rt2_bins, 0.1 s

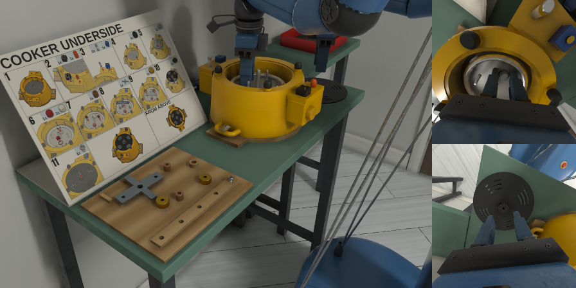R 320 -292 74, 0 0 -100, -34 94 0, 42. L 451 -61 97, -1 0 -100, 21 -98 0, 26. Base. Camera 88 840 520, 38 -75 -54, -89 -45 0

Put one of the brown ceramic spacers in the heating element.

0 128 128 128 128 128 128 142 128 129 136 128 128 128 171 128 128 128
